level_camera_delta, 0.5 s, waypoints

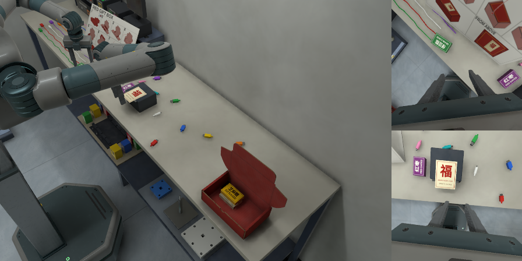R -345 1010 1161, 8 100 5, 59 0 -80, 50. L -582 1026 1449, -4 100 8, 100 4 6, 75. Base. Camera 1988, 1 73 69, 100 -1 0

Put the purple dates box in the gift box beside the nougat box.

R450510640502498499500 L460520600510418501500 B500500500
